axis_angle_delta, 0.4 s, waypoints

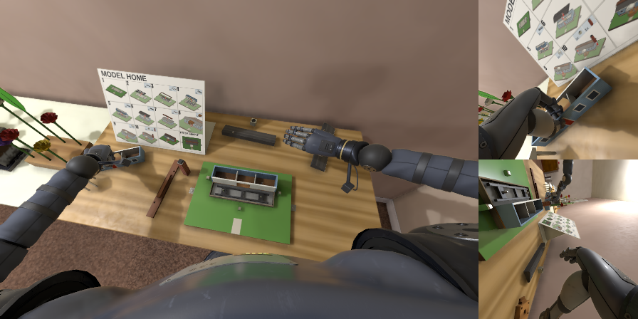R 468 -279 952, 73 5 -68, 17 95 25, 96, tips 15 -17 120, 21 110 121, 4 112 122, -13 112 119, -28 109 99. L 542 463 841, 10 29 -95, -98 -13 -14, 0, tips 15 -40 124, 23 -54 125, 6 -54 126, -10 -40 61, -20 -39 55. Base. Camera 117 -8 1479, 51 -6 -86, -12 -99 0

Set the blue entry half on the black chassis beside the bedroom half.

right position: 0.0 0.0 0.0; thumb: 0.1 -0.1 0.0; little: 0.0 0.0 0.0
left position: 0.0 0.0 0.9; rotation: -0.53 -0.69 0.50 0.1; thumb: 0.2 -2.0 -0.8; index: -0.2 0.9 -0.3; middle: -0.1 1.0 -0.5; ring: 0.0 -0.1 -0.3; little: 0.0 0.0 -0.2
